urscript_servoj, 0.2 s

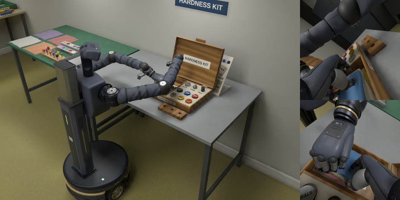R joints 99 43 -82 67 109 -109 -58, 545 -308 62, -19 -38 -91, -6 92 -38, 12, tips 15 28 124, 15 66 126, 7 43 74, -10 40 66, -21 39 59. L joints 100 -7 -92 78 83 -30 7, 471 -312 63, 23 -35 -91, -6 92 -38, 12, tips 15 -28 124, 15 -66 125, 7 -43 74, -10 -40 66, -21 -39 60. Torso joints 448. Base. Camera -859 -1468 1123, 60 59 -55, 69 -72 -1
servoj([1.7286, 0.7472, -1.4291, 1.1607, 1.9093, -1.8978, -1.0109]) # right
rq_move(223) # right
set_thumb([0.015, 0.028, 0.124]) # right
set_index([0.015, 0.066, 0.126]) # right
set_middle([0.007, 0.043, 0.074]) # right
set_ring([-0.010, 0.040, 0.066]) # right
set_little([-0.021, 0.039, 0.059]) # right
servoj([1.7463, -0.1254, -1.6011, 1.3700, 1.4486, -0.5307, 0.1296]) # left
rq_move(223) # left
set_thumb([0.015, -0.028, 0.124]) # left
set_index([0.015, -0.066, 0.125]) # left
set_middle([0.007, -0.043, 0.074]) # left
set_ring([-0.010, -0.040, 0.066]) # left
set_little([-0.021, -0.039, 0.060]) # left
set_torso([0.448])
set_base([0.000, 0.000, 0.0000])

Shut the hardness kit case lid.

servoj([1.7340, 0.7476, -1.4189, 1.1574, 1.9188, -1.9033, -1.0088]) # right
rq_move(222) # right
set_thumb([0.015, 0.027, 0.125]) # right
set_index([0.014, 0.066, 0.126]) # right
set_little([-0.021, 0.040, 0.059]) # right
servoj([1.7619, -0.1284, -1.5905, 1.3651, 1.4699, -0.5548, 0.1153]) # left
set_thumb([0.015, -0.027, 0.124]) # left
set_index([0.015, -0.065, 0.125]) # left
set_middle([0.007, -0.044, 0.073]) # left
set_base([0.000, 0.000, 0.0003])
